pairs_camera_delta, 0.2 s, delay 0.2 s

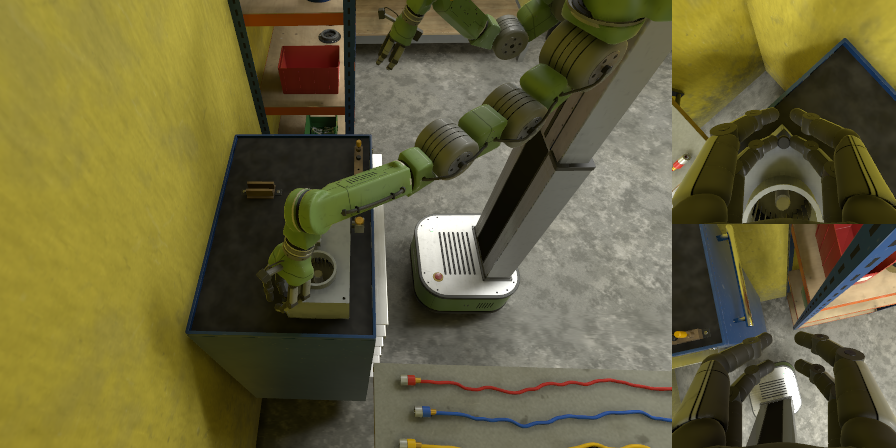R 156 -518 1231, -36 43 83, 23 -82 53, 24, tips 18 -20 147, 18 20 147, -18 20 146, -18 -20 147. L -120 161 857, -29 73 61, -69 -61 39, 12, tips 18 14 146, 18 -14 147, -18 -14 147, -18 14 147. Base. Camera 926, -3 -55 -83

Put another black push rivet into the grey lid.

R: position x=+0 y=+0 z=+0 grip=-1 index index_x=+0 index_y=+0 index_z=+0 middle middle_x=+0 middle_y=+0 middle_z=+0 ring ring_x=+0 ring_y=+0 ring_z=+0 | L: position x=+0 y=+0 z=+0 grip=+14 thumb thumb_x=+0 thumb_y=+7 thumb_z=+0 index index_x=+0 index_y=-7 index_z=+0 middle middle_x=+0 middle_y=-3 middle_z=-1 ring ring_x=+0 ring_y=+3 ring_z=-2 | base forward=+0 left=+0 turn_left=+0.0
